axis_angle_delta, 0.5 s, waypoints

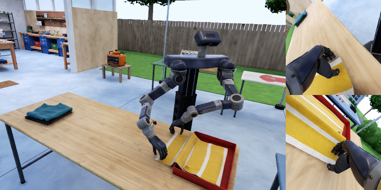R 397 -433 829, 4 4 -100, 74 67 5, 43, tips 15 18 124, 21 76 125, 4 76 125, -13 76 122, -28 78 109. L 177 -204 829, 6 7 -100, 69 72 9, 43, tips 15 -18 124, 21 -75 125, 4 -76 125, -13 -76 122, -28 -78 109. Base. Camera 1284 -818 1627, -89 26 -37, 26 96 4

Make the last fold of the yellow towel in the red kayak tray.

right position: 0.0 0.0 -1.1; rotation: -0.84 -0.30 -0.46 0.1; gripper: 4.3; thumb: 0.0 0.0 0.0; index: 0.0 0.0 0.0; middle: 0.0 0.0 0.0; ring: 0.0 0.0 0.0; little: 0.0 0.0 0.0
left position: 0.0 0.1 -1.0; rotation: -0.67 -0.54 -0.50 0.4; thumb: 0.1 0.0 0.0; index: 0.0 0.0 0.0; middle: 0.0 0.0 0.0; ring: 0.0 0.0 0.0; little: 0.0 0.0 0.0
base: 0.0 0.0 0.0
